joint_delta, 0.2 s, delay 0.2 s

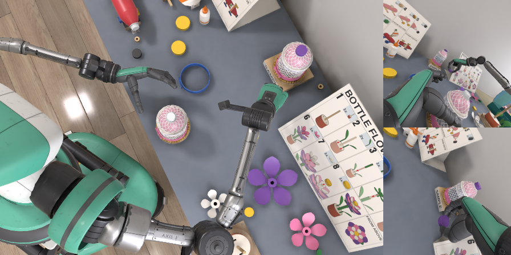R joints 47 66 -34 96 57 -61 2, 588 -410 109, 6 -23 -97, 97 25 0, 24, tips 15 28 124, 24 67 125, 6 66 124, -10 42 56, -22 42 51. L joints 57 41 -80 112 51 0 81, 408 -128 141, -30 -94 -18, -94 32 -9, 96, tips 15 14 122, 21 -108 123, 4 -109 124, -12 -109 120, -28 -106 101. Torso joints 205. Base. Camera 200 -396 1370, 15 11 -98, 57 -82 0

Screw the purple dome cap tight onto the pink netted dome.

R465597543615677514357485t502518495i499489497m500492497r499501499l500501499 L499500501500500499500500t500500500i500500500m500500500r500500500l500500500 B500500500
